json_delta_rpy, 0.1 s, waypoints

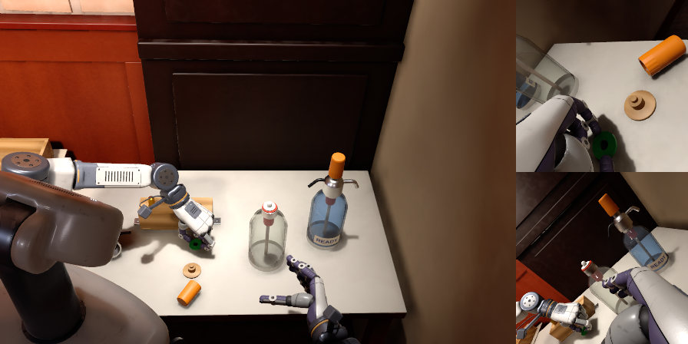R 450 -167 950, 9 98 -17, 100 -9 0, 96, tips 15 -12 123, 21 106 124, 4 106 125, -13 107 122, -28 104 102. L 566 117 774, 0 0 -100, 4 100 0, 17, tips 17 -24 107, 18 -68 108, 6 -44 65, -10 -41 58, -21 -41 52. Base. Camera -170 -382 1884, 66 30 -69, 44 -90 4

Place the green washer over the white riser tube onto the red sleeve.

{"right": {"position": {"x": 0.2, "y": -0.4, "z": 0.5}, "rotation": {"roll": -0.6, "pitch": 0.0, "yaw": 0.0}, "thumb": {"thumb_x": -0.1, "thumb_y": 0.0, "thumb_z": 0.0}}, "left": {"position": {"x": 1.0, "y": -1.6, "z": 10.4}, "rotation": {"roll": 0.2, "pitch": -0.3, "yaw": 0.0}, "grip": 0.02, "thumb": {"thumb_x": -0.4, "thumb_y": -3.5, "thumb_z": -1.5}, "index": {"index_x": 0.9, "index_y": 5.9, "index_z": -2.1}, "middle": {"middle_x": 0.0, "middle_y": -1.0, "middle_z": -1.2}, "ring": {"ring_x": 0.0, "ring_y": -0.9, "ring_z": -1.7}, "little": {"little_x": 0.0, "little_y": -0.9, "little_z": -1.5}}, "base": {"forward": -0.6, "left": 0.0, "turn_left": 0.0}}
